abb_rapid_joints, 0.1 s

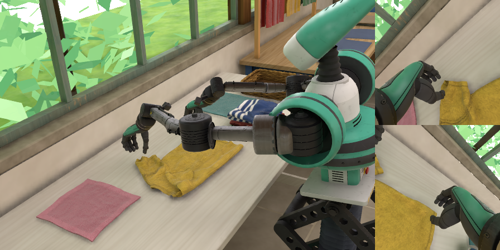R joints 64 36 -58 91 31 -74 53, 631 -163 79, 7 -2 -100, 99 -11 7, 34, tips 15 22 124, 21 71 125, 4 71 125, -12 72 121, -27 74 109. L joints 91 17 -96 50 69 -48 37, 723 95 72, 0 -1 -100, -99 11 0, 34, tips 15 -22 124, 21 -71 126, 4 -71 126, -13 -72 122, -28 -74 109. Torso joints 237. Base. Camera -250 1167 880, 51 -74 -45, -84 -54 -7
T_ROB_R: MoveAbsJ [63.7,36.5,-58.5,91.1,30.8,-73.8,53.1], vmax, fine, tool0;
T_ROB_R: g_MoveTo 33.8;
T_ROB_R: Set_thumb [14.7,22.5,124.4];
T_ROB_R: Set_index [21.2,71.1,125.3];
T_ROB_R: Set_middle [4.1,71.4,125.3];
T_ROB_R: Set_ring [-12.3,72.0,121.5];
T_ROB_R: Set_little [-27.4,73.8,109.3];
T_ROB_L: MoveAbsJ [91.4,16.6,-95.7,49.7,69.0,-48.3,36.8], vmax, fine, tool0;
T_ROB_L: g_MoveTo 33.7;
T_ROB_L: Set_thumb [15.3,-22.4,124.4];
T_ROB_L: Set_index [21.3,-71.0,125.6];
T_ROB_L: Set_middle [4.4,-71.2,125.6];
T_ROB_L: Set_ring [-12.6,-71.8,121.8];
T_ROB_L: Set_little [-27.8,-73.7,109.3];
Set_torso [236.9];
Set_base [0.0,0.0,0.0];

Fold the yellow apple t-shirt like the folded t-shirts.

T_ROB_R: MoveAbsJ [63.3,35.9,-58.3,87.2,32.9,-72.2,50.6], vmax, fine, tool0;
T_ROB_R: g_MoveTo 28.6;
T_ROB_R: Set_thumb [15.1,25.6,124.4];
T_ROB_R: Set_index [21.2,69.2,125.3];
T_ROB_R: Set_middle [4.1,70.4,125.3];
T_ROB_R: Set_ring [-12.3,70.0,121.5];
T_ROB_R: Set_little [-27.5,71.9,109.3];
T_ROB_L: MoveAbsJ [89.7,14.5,-95.3,45.7,69.2,-46.6,35.1], vmax, fine, tool0;
T_ROB_L: Set_thumb [15.5,-22.6,124.4];
T_ROB_L: Set_index [21.3,-71.4,125.6];
T_ROB_L: Set_middle [4.5,-72.1,125.6];
T_ROB_L: Set_ring [-12.6,-72.2,121.7];
T_ROB_L: Set_little [-27.7,-74.0,109.3];
